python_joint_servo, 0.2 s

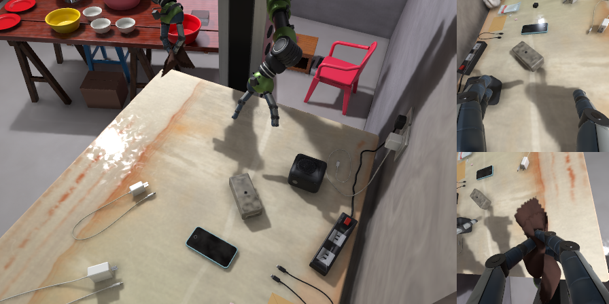R joints -17 -23 123 50 -66 90, 392 -30 1054, 42 27 -87, 6 -96 -27, 1, tips 0 -3 144, 12 10 150, -12 20 144. L joints 31 -16 102 44 -75 33, 465 338 958, 66 21 -72, 4 -97 -24, 126, tips 0 75 145, 12 -74 147, -12 -74 147. Torso joints 823. Base. Camera 1183 640 1752, -54 -30 -78, -50 87 1
right.servo_j([-0.292, -0.398, 2.152, 0.881, -1.149, 1.575])
right.gripper.move(0.001)
right.move_thumb(0.000, -0.003, 0.144)
right.move_index(0.012, 0.010, 0.150)
right.move_middle(-0.012, 0.020, 0.144)
left.servo_j([0.545, -0.272, 1.781, 0.775, -1.308, 0.584])
left.gripper.move(0.126)
left.move_thumb(0.000, 0.075, 0.145)
left.move_index(0.012, -0.074, 0.147)
left.move_middle(-0.012, -0.074, 0.147)
torso.move(0.823)
base.move(0.000, 0.000, 0.000)

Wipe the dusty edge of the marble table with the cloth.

right.servo_j([-0.287, -0.399, 2.153, 0.885, -1.152, 1.573])
right.gripper.move(0.000)
right.move_thumb(0.000, 0.024, 0.126)
right.move_index(0.012, -0.023, 0.133)
right.move_middle(-0.012, 0.014, 0.142)
left.servo_j([0.542, -0.274, 1.784, 0.773, -1.306, 0.586])
base.move(0.028, 0.044, 0.015)
